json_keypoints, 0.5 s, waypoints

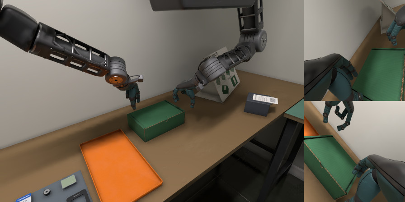R 78 -23 136, 14 -14 -98, 95 28 10, 69, tips 15 4 125, 24 88 125, 6 88 125, -10 40 66. L 166 187 159, 0 -10 -100, -80 60 -6, 40, tips 15 -19 125, 24 -74 125, 6 -74 125, -10 -41 66. Base. Camera -447 462 513, 76 -45 -46, -53 -85 -4
{"right": {"points": [61.4, -7.1, 254.0, 35.7, -35.9, 132.0, 120.6, -10.9, 140.6], "thumb": [14.7, 4.0, 124.8], "index": [24.0, 87.8, 125.3], "middle": [5.9, 88.0, 125.3], "ring": [-9.9, 40.2, 66.1]}, "left": {"points": [166.1, 198.5, 277.9, 141.5, 204.6, 156.8, 189.8, 168.6, 160.2], "thumb": [15.0, -19.0, 124.7], "index": [23.6, -74.2, 125.2], "middle": [6.4, -74.3, 125.1], "ring": [-10.0, -40.7, 65.6]}, "base": [0.0, 0.0, 0.000]}

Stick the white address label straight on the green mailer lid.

{"right": {"points": [-6.3, -69.9, 252.9, 3.1, -139.2, 149.3, 53.5, -91.4, 145.3], "thumb": [15.8, 17.5, 124.8], "index": [23.0, 76.6, 125.3], "middle": [5.8, 77.8, 124.4], "ring": [-9.9, 40.2, 64.1]}, "left": {"points": [169.0, 186.2, 278.3, 157.5, 204.8, 156.6, 194.0, 157.7, 160.5], "thumb": [15.1, -19.0, 124.7], "index": [23.5, -74.4, 125.2], "middle": [6.3, -73.6, 125.2], "ring": [-10.0, -40.7, 65.7]}, "base": [0.0, 0.1, 0.000]}
